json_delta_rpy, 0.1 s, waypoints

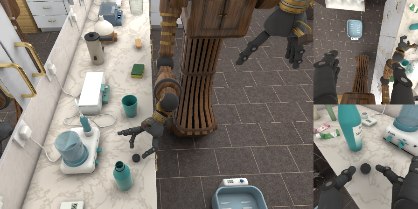R 706 -417 914, 55 -56 -62, -67 -74 7, 48, tips 0 -34 145, 23 103 129, 0 32 147, -23 100 131. L 665 -28 1324, 0 0 -100, 0 -100 0, 126, tips 0 76 145, 23 -74 147, 0 -74 147, -23 -74 147. Camera 1139 -358 1699, -65 2 -76, 4 100 0

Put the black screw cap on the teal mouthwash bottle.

{"right": {"position": {"x": 5.5, "y": -4.2, "z": -15.8}, "rotation": {"roll": -0.2, "pitch": 0.1, "yaw": 0.1}, "thumb": {"thumb_x": 0.0, "thumb_y": 1.1, "thumb_z": -0.3}, "index": {"index_x": 0.0, "index_y": -0.4, "index_z": 0.7}, "middle": {"middle_x": 0.0, "middle_y": 0.4, "middle_z": 0.1}, "ring": {"ring_x": 0.0, "ring_y": 3.3, "ring_z": -3.2}}, "left": {"position": {"x": 0.4, "y": -0.6, "z": 0.0}}}
